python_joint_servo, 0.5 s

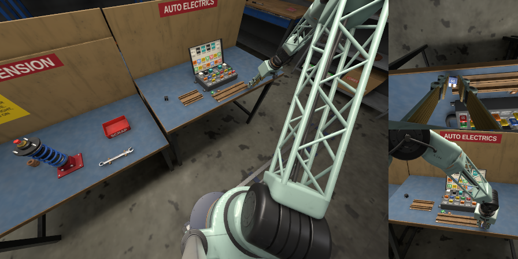R joints 28 54 86 38 30 -74, 938 -371 903, 37 15 -92, -26 96 5, 28. Torso joints 166. Base. Camera 52 203 1585, 57 -5 -82, -9 -100 0
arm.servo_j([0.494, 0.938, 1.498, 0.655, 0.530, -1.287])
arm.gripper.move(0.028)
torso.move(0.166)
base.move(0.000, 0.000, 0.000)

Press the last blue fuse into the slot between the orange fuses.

arm.servo_j([0.530, 0.926, 1.492, 0.986, 0.717, -0.949])
arm.gripper.move(0.018)
